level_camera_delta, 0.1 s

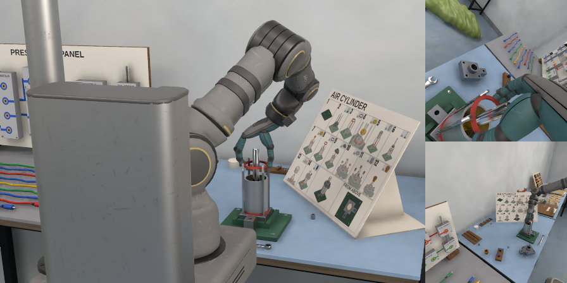R 90 455 1407, 0 100 0, -94 0 33, 55, tips 13 5 105, 16 72 106, 4 73 106. Base. Camera 1414, -1 27 96, 100 2 0

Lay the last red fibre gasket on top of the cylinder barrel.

R500522500500500500485t501509500i500494500m500496500 B500500500
